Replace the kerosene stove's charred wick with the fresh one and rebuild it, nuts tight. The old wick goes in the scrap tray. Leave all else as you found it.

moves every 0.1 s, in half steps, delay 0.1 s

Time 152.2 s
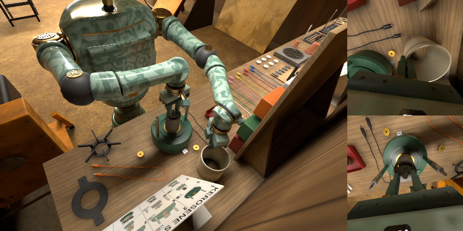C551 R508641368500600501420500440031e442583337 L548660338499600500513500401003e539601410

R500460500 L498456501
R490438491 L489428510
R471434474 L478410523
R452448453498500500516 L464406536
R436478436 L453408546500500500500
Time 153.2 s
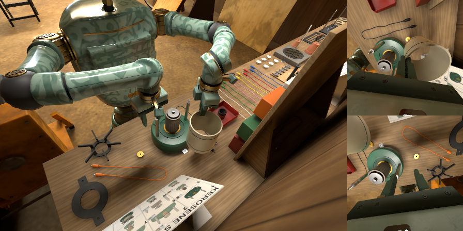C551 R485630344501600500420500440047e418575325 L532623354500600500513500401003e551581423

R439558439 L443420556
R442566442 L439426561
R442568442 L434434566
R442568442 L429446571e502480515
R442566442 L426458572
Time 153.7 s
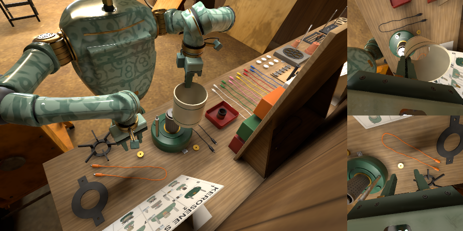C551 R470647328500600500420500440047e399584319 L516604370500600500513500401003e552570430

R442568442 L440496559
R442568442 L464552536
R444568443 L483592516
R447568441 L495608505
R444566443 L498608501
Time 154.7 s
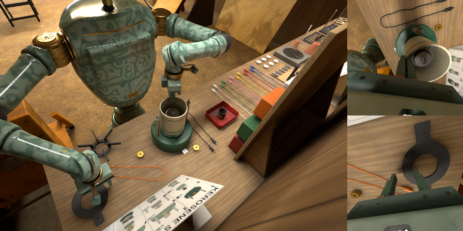C551 R442681299500600500421500439047e377600320 L506639381499600500513500401003e557595431

R496502499 L500502500
hold
hold
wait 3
R500502500500502500500 L500500502
R500508500 L500502502498500500500
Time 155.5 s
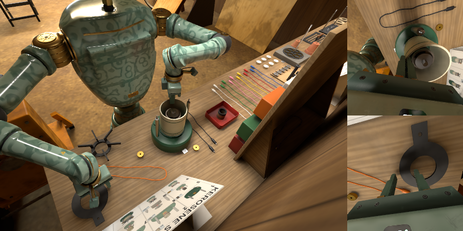C551 R441681299500600500421500439047e377601321 L506640381499600500513500401003e557596431

R500510500 L500506500
R500510500 L500506500
R500510502 L498506501
R500510502 L498506501
L500508500
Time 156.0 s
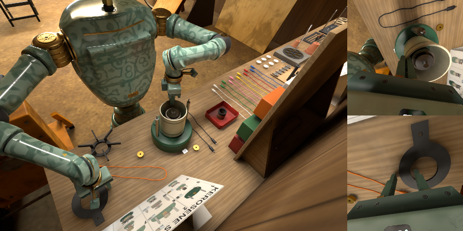C551 R441684298500600500420500440047e377602321 L506642381500600500513500401003e557597431

L500508500
L500498502
hold
L500498500
L500498500
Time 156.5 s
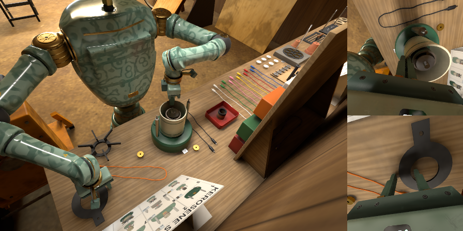C551 R442685298500600500420500440047e378603321 L506643381500600500513500401003e557598431

hold
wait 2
R500502502
R500504502
R500504502
hold
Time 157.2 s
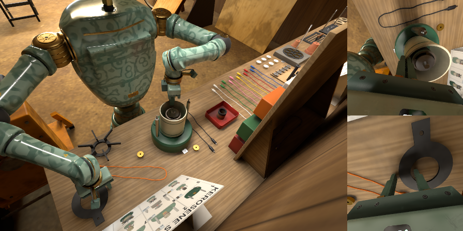C551 R441685299500600500420500440047e378603321 L506643381500600500513500401003e557598431

R500502502
R500502502
hold
R498502500502500500476 L500500500500500500521
hold
hold
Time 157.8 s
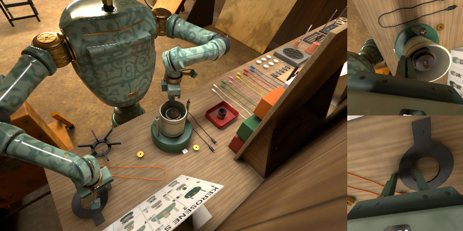C551 R441686299500600500420500440044e378603321 L506643381500600500513500401008e557598431

hold
R501498502 L500494502
R501474502 L500470502
R504446507500496500500 L502444499
R517422523498488500500 L508422492500506498500
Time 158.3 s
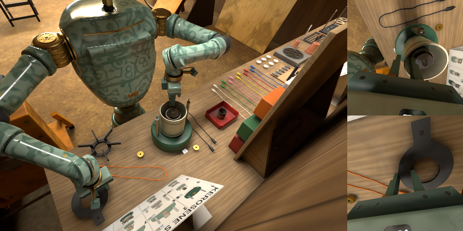C551 R442683299500600501420501440031e377603321 L506639380500600500513500401024e557596431

R530412543498478501500 L521418481500512498518
R543416558500468502500 L546450458500522500500
R551426567500460502500 L568490437500530500500
R555434569500458500500 L576520428500534500500
R552434571500460500500 L571538429500534500500
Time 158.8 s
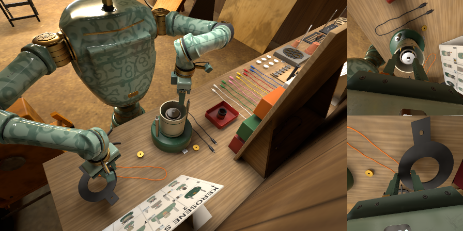C551 R451663312500600500439500421031e380593320 L517627370500600500494500400042e556584430

R552432573500460500500 L558560440499530498500
R554430573500460500500 L549580453499524498500
R554432571500460500500 L540594463499518498500
R552434571500460500500 L535600468498516500500
R550434570500460500500 L530604472498514500500
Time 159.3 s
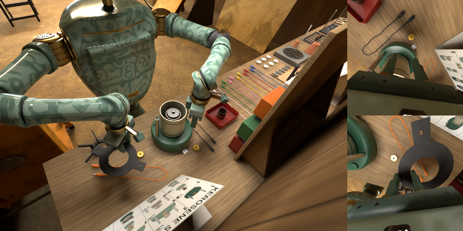C551 R465646331500600500471500404031e392584319 L530646356500600501472501404042e553591425

R552434571500460500500 L525604475498514500500
R554436573498458500500 L521606481499512498500
R555440576498458500500 L517606484499508498500
R557452578500456500500 L511588488496506499500
R560462581500454500500 L508566494
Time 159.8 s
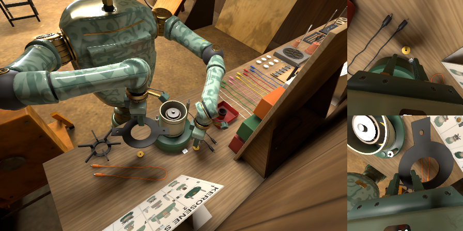C551 R480630350500600500509500400031e410574323 L536673350500600501462501407042e549605421

R563470586499452498500 L504538499498502500500
R563478586499452498500
R561488586500452498500 L498502501
R559498579500456500500
R542520556499470498500
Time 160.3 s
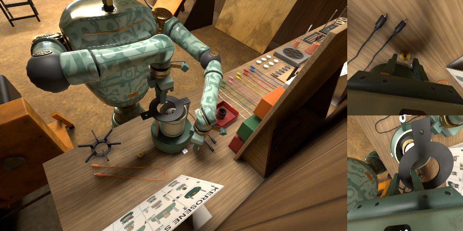C551 R496625372499600501551501414031e432568334 L537679349500600500461500408042e547610420

R522536528499486498500
R504528507500496498500
R498510500
hold
hold
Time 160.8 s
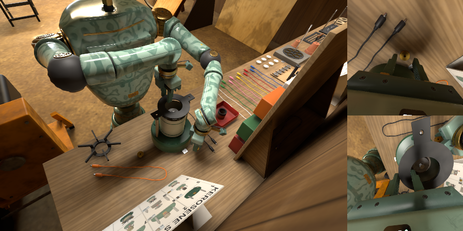C551 R500631378500600501560501420031e439571338 L537680349500600500461500408042e547611420

hold
hold
hold
R500498500497500497500
R500502498
R500504498
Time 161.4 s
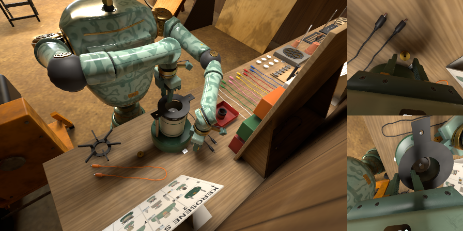C551 R500631378500600500560500420031e439571338 L537680349500600500461500408042e547611420

R500506500498500500500
R500508502
R500508502
R498508500
R498508500
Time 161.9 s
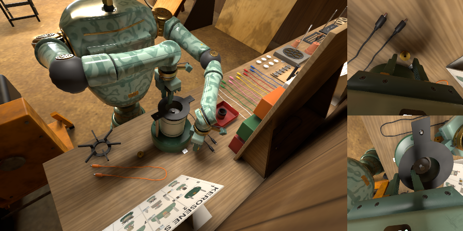C551 R500634377500600499560499420031e440572338 L537680349500600500461500408042e547611420

R500506502
R500506502
R500506500
R498508500
R500508502
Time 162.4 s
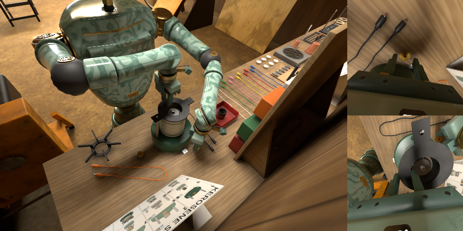C551 R500636377500600499560499420031e440574337 L537679349500600500461500408042e547611420

R500506502
hold
R500496502
hold
hold
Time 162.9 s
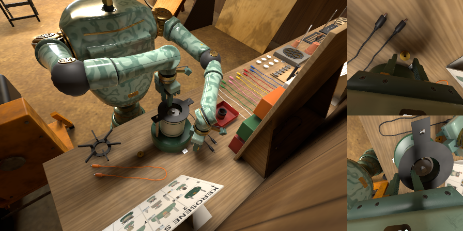C551 R500637377500600499560499420031e440574337 L537680349500600500461500408042e547611420

hold
hold
hold
R498500500500500500515
hold
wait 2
